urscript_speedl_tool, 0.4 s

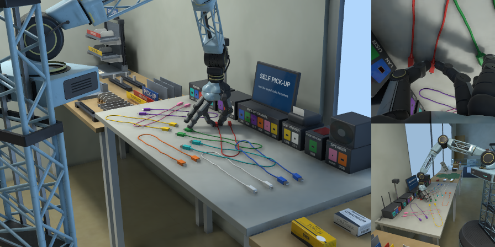R 102 681 1955, -1 100 6, -98 0 -22, 7, tips 0 -17 175, 30 118 163, 0 13 177, -30 118 163. Base. Camera 705, -1 33 94, 100 4 0

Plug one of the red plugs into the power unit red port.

speedl(in_tool([-0.001, 0.000, -0.042, 0.00, 0.00, 0.00]), a=5)
rq_move(255)
set_thumb([0.000, 0.000, 0.000])
set_index([0.000, -0.024, 0.016])
set_middle([0.000, 0.000, 0.000])
set_ring([0.000, -0.024, 0.016])
set_base([0.000, 0.000, 0.000])
